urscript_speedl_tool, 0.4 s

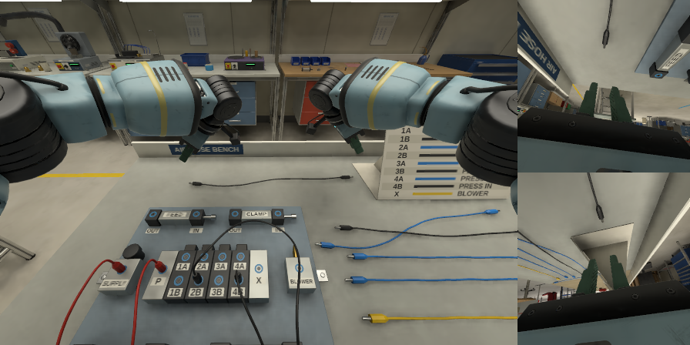R 301 287 455, 63 78 1, -3 1 100, 23. L -210 288 416, -62 78 10, -16 -1 -99, 23. Base. Head -1 41. Camera 428, 0 65 76, 100 0 0

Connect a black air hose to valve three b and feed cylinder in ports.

speedl(in_tool([0.135, 0.020, 0.122, -0.01, -0.54, 0.00]), a=5) # right
rq_move(202) # right
speedl(in_tool([0.142, -0.031, 0.113, 0.00, -0.55, -0.01]), a=5) # left
rq_move(202) # left
set_base([0.000, 0.000, 0.000])
set_head([0.00, 0.00])
